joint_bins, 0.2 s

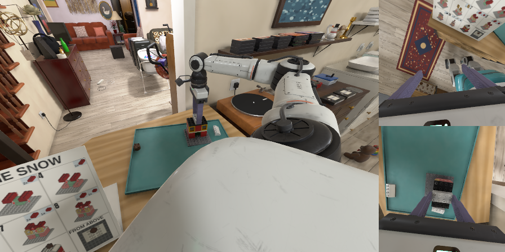R joints 61 93 -62 92 91 -89 -42, 354 -573 123, 0 0 -100, 67 -75 0, 62. L joints -2 128 44 120 -37 99 -130, 267 260 382, 0 0 -100, 0 -100 0, 128. Torso joints 375. Base. Head -60 40. Camera 110 -71 533, 38 -66 -64, -87 -50 0

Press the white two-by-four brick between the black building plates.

127 127 128 128 127 128 127 103 128 128 128 128 128 128 128 255 128 128 128 128 128 128
